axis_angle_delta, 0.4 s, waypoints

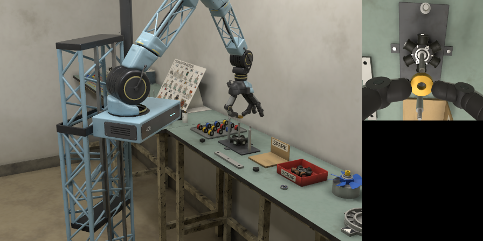R 339 553 160, 1 1 -100, 62 79 1, 23, tips 0 -25 158, 30 105 171, 0 21 161, -30 105 171. Base. Camera 969 -1486 793, -40 87 -30, 91 42 -1

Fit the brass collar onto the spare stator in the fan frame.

position: -0.3 0.4 -4.2; rotation: 0.76 0.64 -0.06 0.3; gripper: 0.8; thumb: 0.0 0.4 -0.2; index: 0.0 0.0 0.0; middle: 0.0 -0.6 -0.3; ring: 0.0 0.0 0.0
base: 0.0 0.0 0.0
